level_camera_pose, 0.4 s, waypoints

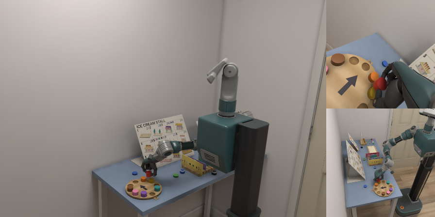R -48 855 1552, 1 100 1, -76 0 65, 16, tips 17 25 107, 18 67 108, 7 44 65, -10 40 58, -21 40 52. Base. Camera 910, 1 28 96, 100 -4 0
R488714638501600501424500565016t500500500i500500500m500500500r500500500l500500500 B500500500

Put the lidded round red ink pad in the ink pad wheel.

R472715638501600501417500556001t500506497i501491496m500501498r499502499l500501499
